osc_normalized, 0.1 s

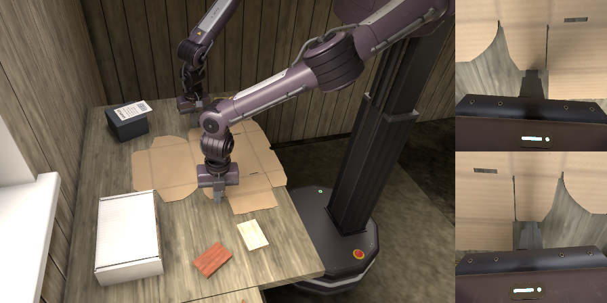R 550 -178 812, 1 -2 -100, 99 14 1, 0. L 548 186 812, 1 2 -100, -99 13 -1, 0. Base. Camera 686 805 1565, -19 -72 -67, -97 25 1

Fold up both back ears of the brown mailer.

[-0.005, 0.003, 0.011, 0.003, -0.080, -0.019, 1.00, -0.007, -0.001, 0.011, -0.007, -0.079, 0.013, 0.98, 0.000, 0.000, 0.000]
